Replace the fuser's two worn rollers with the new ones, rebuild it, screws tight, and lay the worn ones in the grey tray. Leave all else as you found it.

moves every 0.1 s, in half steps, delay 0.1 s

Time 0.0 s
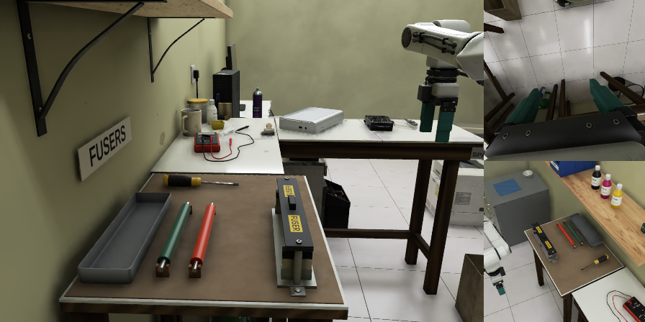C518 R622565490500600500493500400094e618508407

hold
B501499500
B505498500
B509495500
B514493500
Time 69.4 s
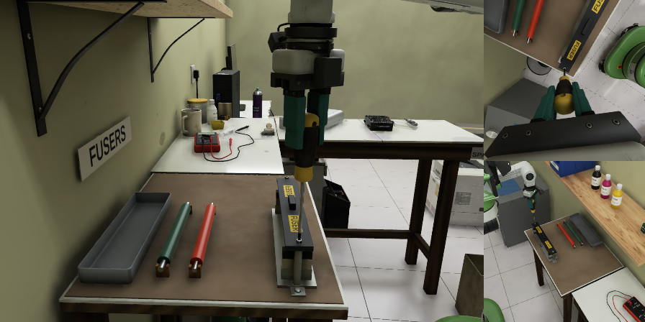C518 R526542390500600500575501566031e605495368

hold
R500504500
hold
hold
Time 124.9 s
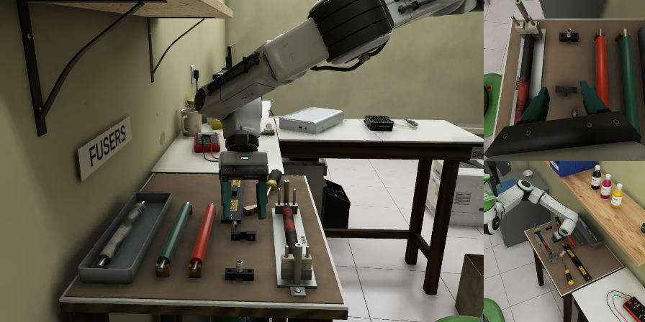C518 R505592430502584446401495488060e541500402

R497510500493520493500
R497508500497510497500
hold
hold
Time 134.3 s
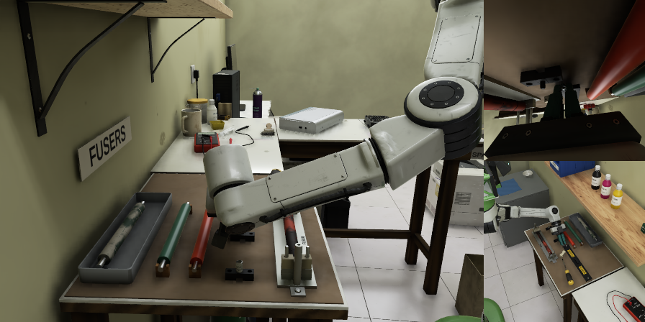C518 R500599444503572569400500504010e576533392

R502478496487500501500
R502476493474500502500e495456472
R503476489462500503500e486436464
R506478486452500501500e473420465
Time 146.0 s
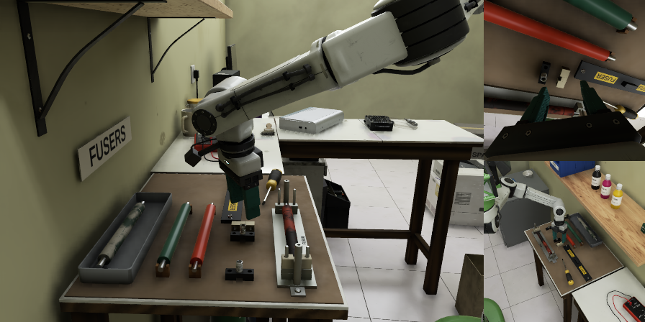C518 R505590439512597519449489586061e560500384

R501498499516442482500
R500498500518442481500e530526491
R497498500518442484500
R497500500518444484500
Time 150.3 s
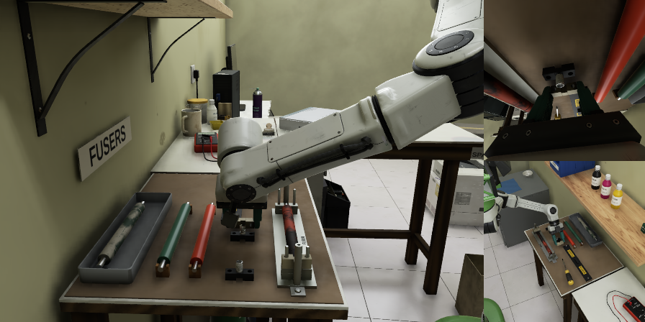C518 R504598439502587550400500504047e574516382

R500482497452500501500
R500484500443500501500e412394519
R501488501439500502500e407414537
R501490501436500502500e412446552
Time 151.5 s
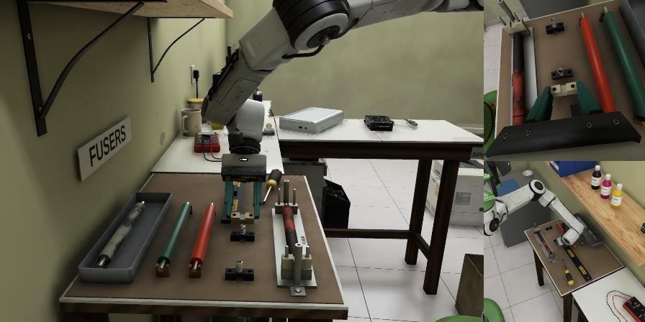C518 R504595439497577436400500505047e530495416

R503516500482500501500
R503510500492500500500
R501504499
hold
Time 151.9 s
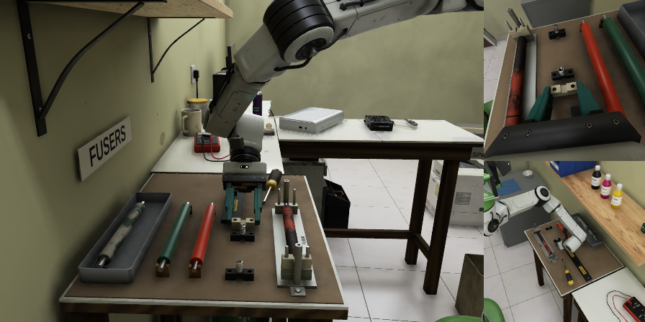C518 R504598439497568427400500504047e527501425

hold
R500502500
R500506500
R500508500
R500506500500500500511
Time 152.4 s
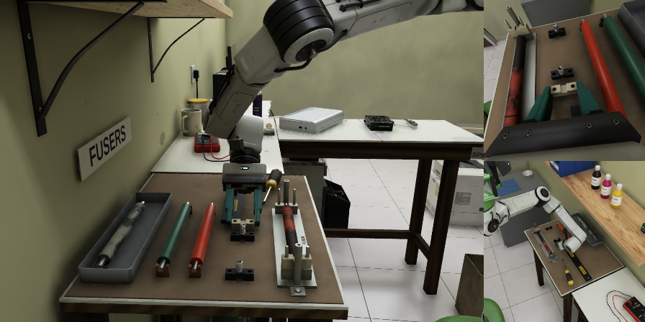C518 R504599439497568427400500504047e527501426

hold
hold
hold
hold
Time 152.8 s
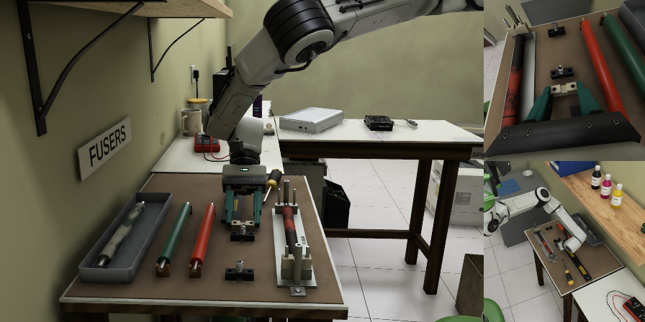C518 R504600439497568427400500504048e527502426

hold
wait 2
R500492500
R500484500
R500472500
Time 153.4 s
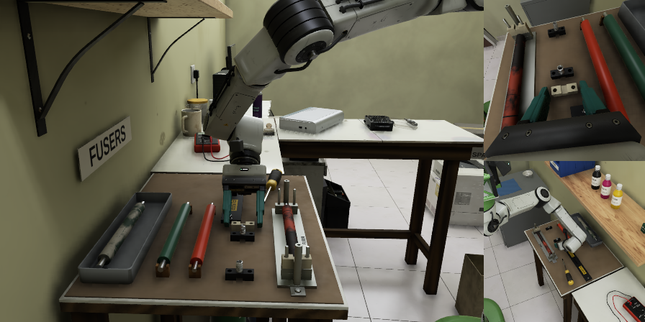C518 R504599439497568427400500504058e527502426

R501466501
R501476501e505494485
Re516524477
Re525542471
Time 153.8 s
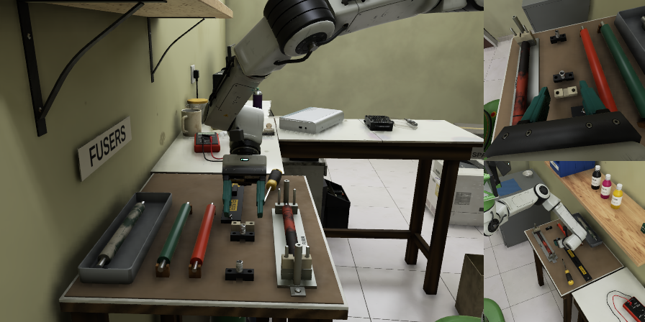C518 R504594439497568427400500504058e527498423

R501498499500500500503e528546471
R502476496503500500500e521518470
R503448492506500500500e511474465
R511430474514500501500e521436434
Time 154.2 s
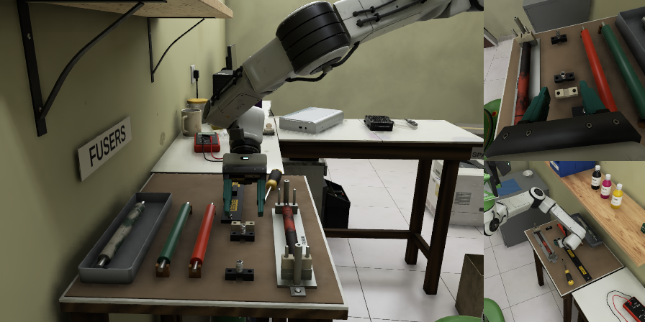C518 R504592439497569428400500504058e532506417

R524428453527500500500e548426401
R535448429537500499500e587444373
R543474417544500497500e629478362
R545494410547500498500e658502367
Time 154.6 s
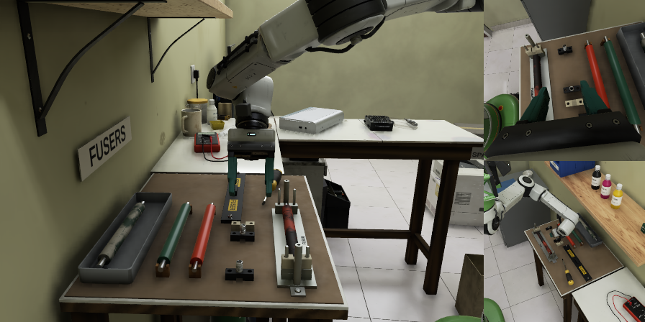C518 R508578430497580441400499504061e542493398

R546500408547500498500e676526389
R546504408547500498500e675524415
R547504407550500498500e669518439
R543514411545500499500e644516462
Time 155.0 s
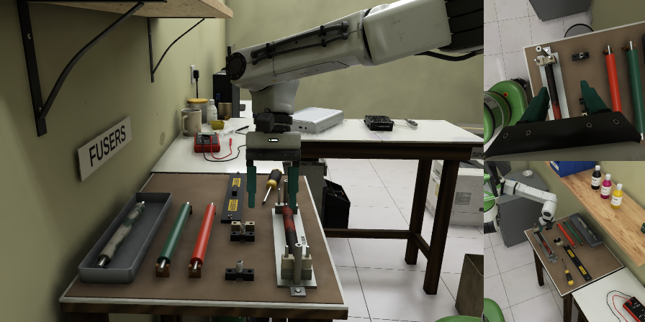C518 R518578411499596471400500504061e576496375

R537534422540500499500
R528554447527500500500
R514564474513500499500
R504558496
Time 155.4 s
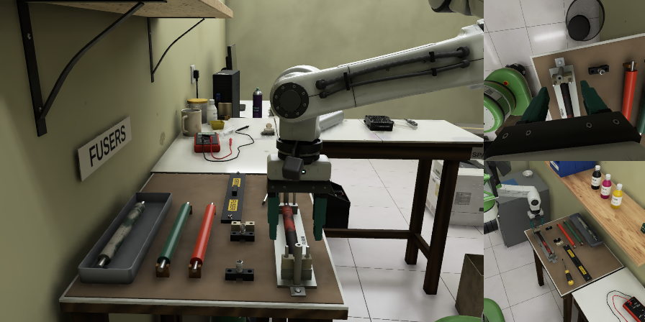C518 R526584395500600499400500504061e600501370

R501542501
R500524500499500501460
R500512500499500501460
R500504500500500500460
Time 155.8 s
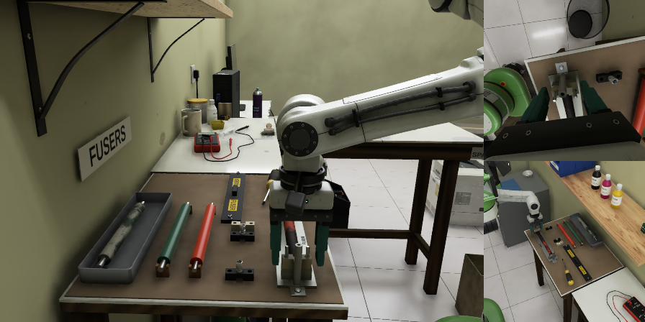C518 R526594394500600500400500504061e601507371

hold
R500500500500500500460
R500498500500500500490
R500498500500500500490
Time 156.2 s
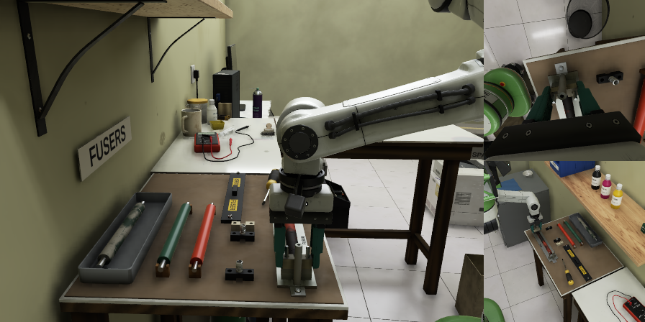C518 R526595394500600500400500504048e600508372

R500500500500500500490
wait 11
R500496500
R500488500
R500474500
R500462500
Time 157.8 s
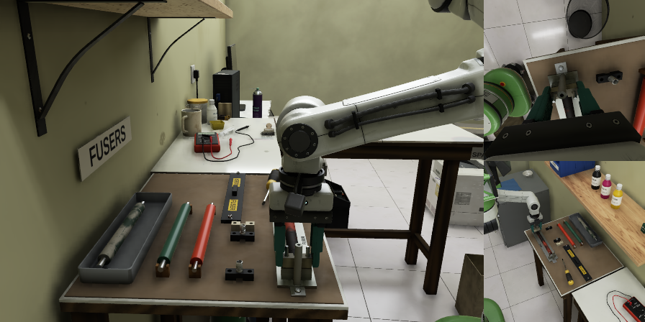C518 R526594394500600500400500505048e601507371

R501450501e502464490
R499446501e498464491
R483452508
R464466517
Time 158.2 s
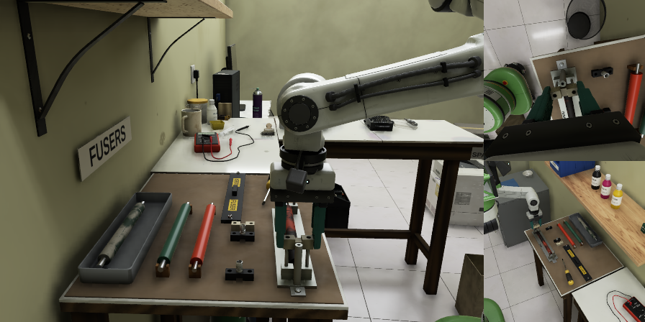C518 R526584394500600500400500505048e601501370

R441482527
R424496535
R416514539
R424532535
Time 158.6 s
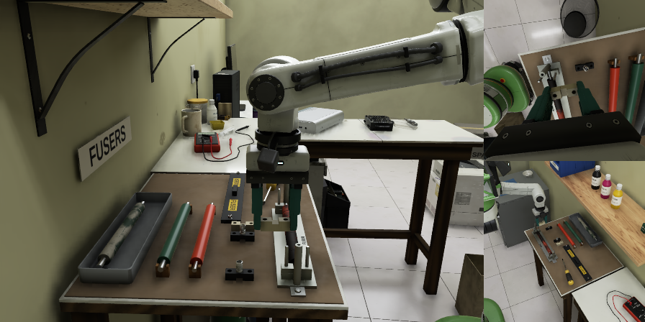C518 R515580400500600501400500505048e590500372

R447558525e442532529
R473576512e465536524
R490574504
R499560501
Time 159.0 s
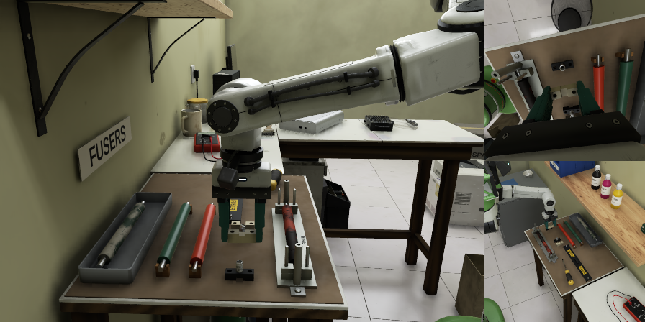C518 R503591405500600501400500504048e577507377

R500542500
R501528499499500501511
R501514499
hold
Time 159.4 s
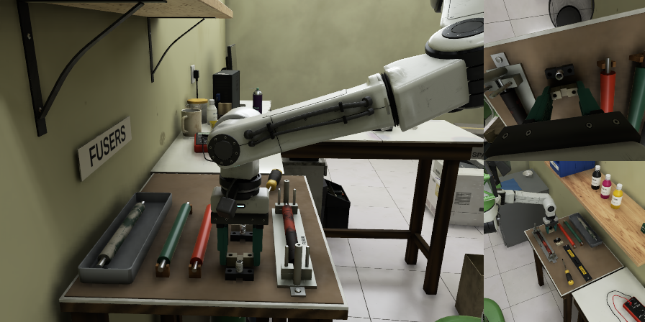C518 R503601405500600500400500505048e576513380

hold
hold
hold
hold
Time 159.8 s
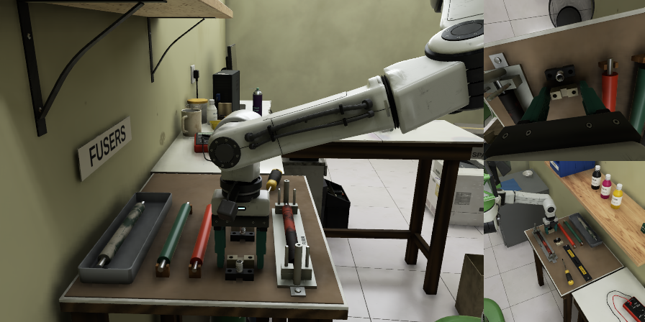C518 R503601405500600500400500504059e576513380

hold
R500492500
R500484500
R500474500
R501466501501500499482
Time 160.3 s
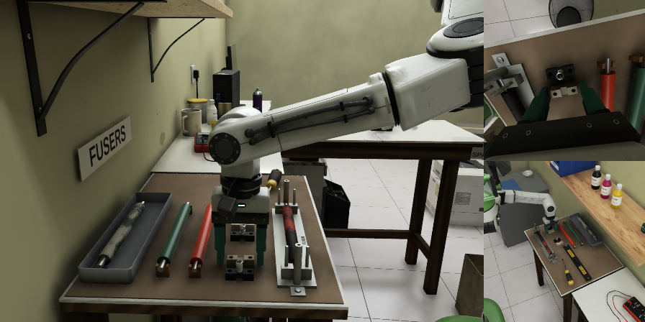C518 R503599405499600500400500504059e576512380

R508456506
R518452516500500500500
R541464536e520476484
R562480552
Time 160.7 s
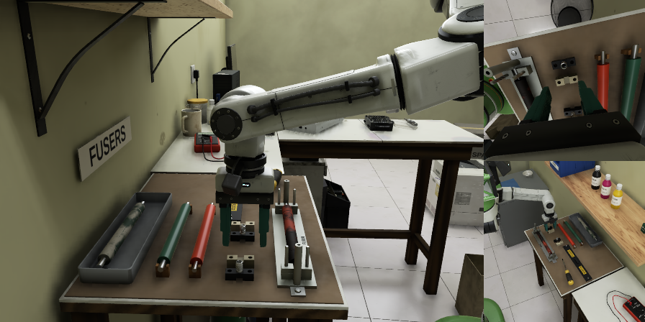C518 R505590407500600500400499504049e578508377

R574494562
R575500564
R571508562
R563516553
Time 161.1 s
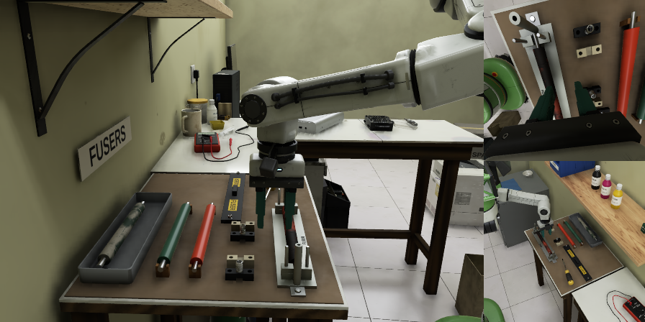C518 R520589420499600500400499504041e585507375

R540530534
R516542515
R503538503
R501526501500500500460
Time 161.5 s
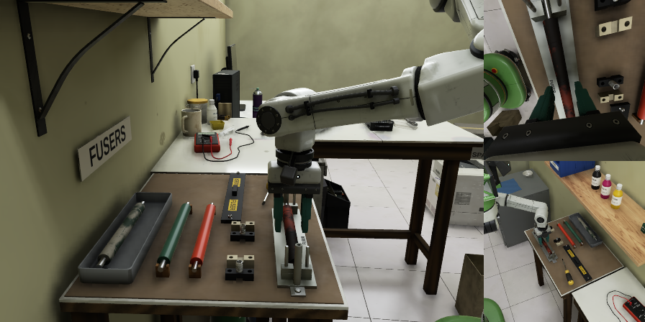C518 R527596426500600500400500504041e588511375

R500512500
R500506500
hold
hold
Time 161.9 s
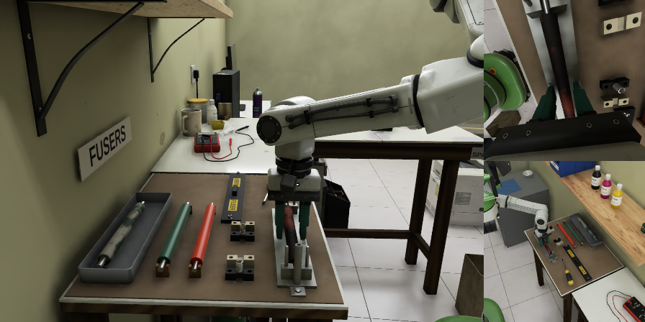C518 R527599426500600500400500504030e588514376

hold
hold
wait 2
R500494500
R500488500
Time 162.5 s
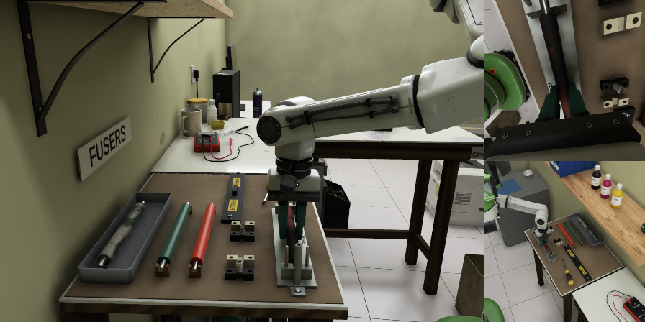C518 R527599426500600500400500504021e588514376

R500474500
R500462500
R500446500
R497438500
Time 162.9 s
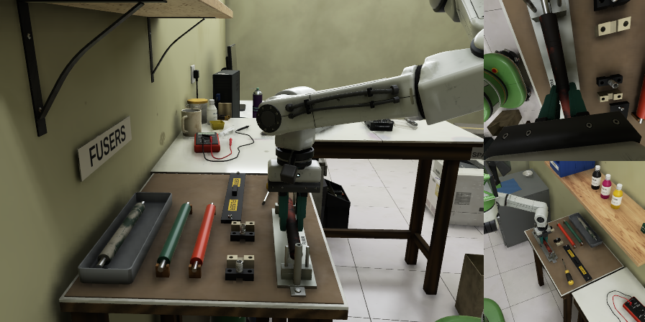C518 R527593426500600500400500504021e588511375

R480446502e482470495
R456462503500500503500e465476503
R428480504500500506500
R411492506500500506500
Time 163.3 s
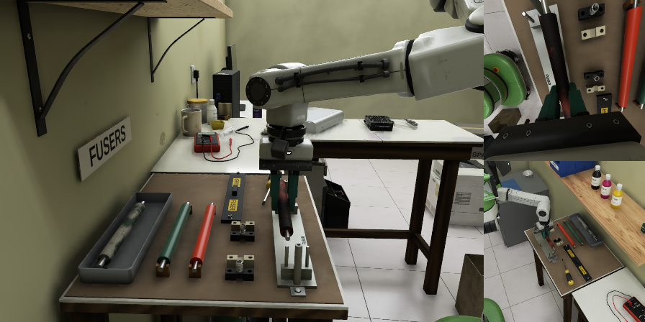C518 R521583426498600500400498504021e585505374

R399500509500500506500
R395500507501500507500
R394498506501500507500
R392498507500500508500e428498540
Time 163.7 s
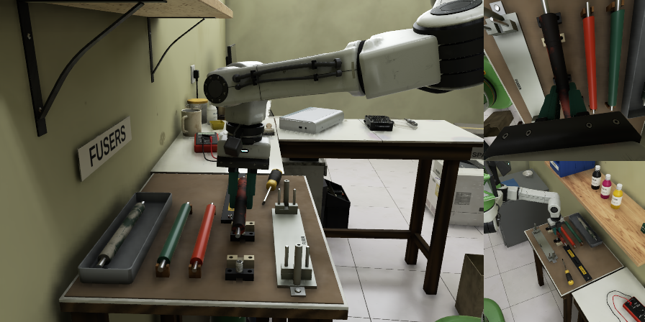C518 R500583428495600501400495504021e571507380

R392498507500500508500e429498544
R392498507e430496548
R395498507500500506500
R392498507500500508500
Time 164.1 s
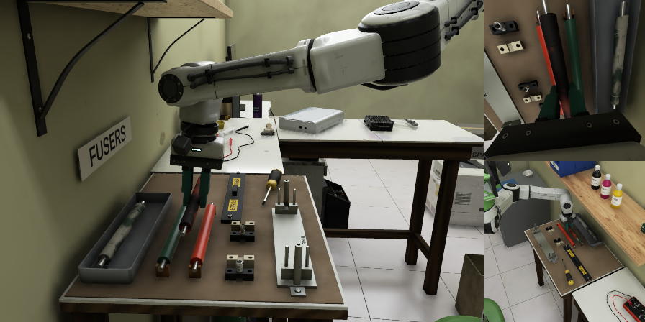C518 R478583429491600501400491504021e556507389

R394498506500500508500
R399502506500500508500
R416518504
R438532503498500504500
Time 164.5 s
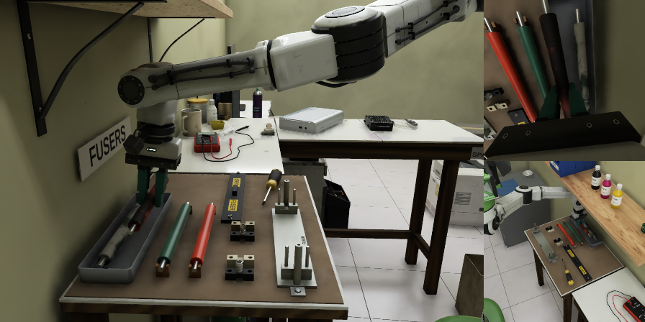C518 R456584431486599501401486504021e542507403

R463536501498500504500
R486532499
R497518497
hold
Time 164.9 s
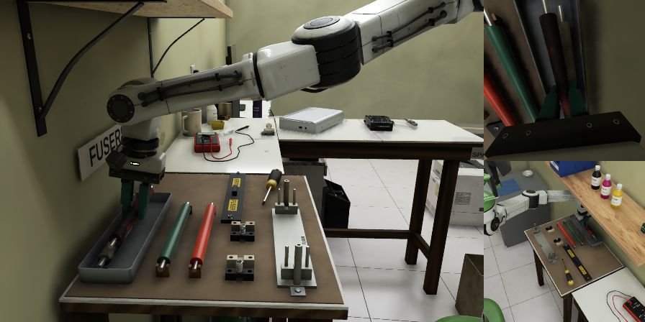C518 R450591431485599501401484504021e536511413

hold
R501512499e498500504
R504526499e500506506
R507532499
